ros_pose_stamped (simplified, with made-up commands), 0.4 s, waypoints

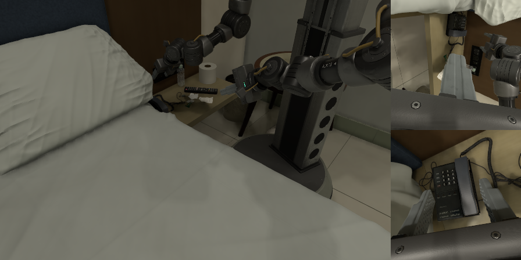R 397 -454 228, 18 -61 -77, -98 -18 -9, 60. L 351 26 358, 30 -77 -56, 2 -58 81, 0. Camera 807 685 797, -37 -71 -60, -88 47 -1
right_pose: {position: {x: 0.3973, y: -0.4543, z: 0.2279}, orientation: {x: 0.712, y: -0.616, z: 0.285, w: 0.181}}
right_gripper: {position: 0.0603}
left_pose: {position: {x: 0.3508, y: 0.0259, z: 0.3580}, orientation: {x: 0.880, y: 0.079, z: 0.128, w: 0.451}}
left_gripper: {position: 0.0000}

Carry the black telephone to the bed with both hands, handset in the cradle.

right_pose: {position: {x: 0.3976, y: -0.4545, z: 0.1309}, orientation: {x: 0.712, y: -0.616, z: 0.285, w: 0.181}}
left_pose: {position: {x: 0.3510, y: 0.0262, z: 0.2611}, orientation: {x: 0.880, y: 0.078, z: 0.128, w: 0.452}}
left_gripper: {position: 0.0003}
